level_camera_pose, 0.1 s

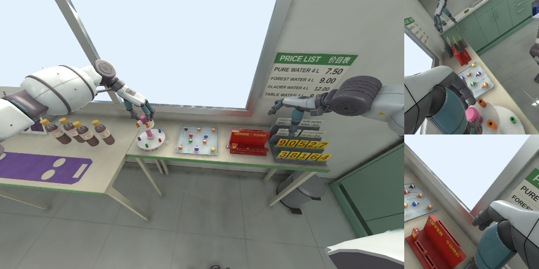R 360 413 456, -3 99 10, -30 -10 95, 119, tips 21 -14 152, 30 130 154, 6 130 155. L -322 474 559, -1 100 -1, -100 -1 10, 38, tips 22 -28 153, 30 -87 154, 6 -87 155. Base. Camera 678, 0 74 68, 100 0 0
R590603364497599510470490595119t500500500i500500500m500500500 L419618390499600499400499510038t500500500i500500500m500500500 B500500500

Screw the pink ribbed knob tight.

L420618390500600500405500468039
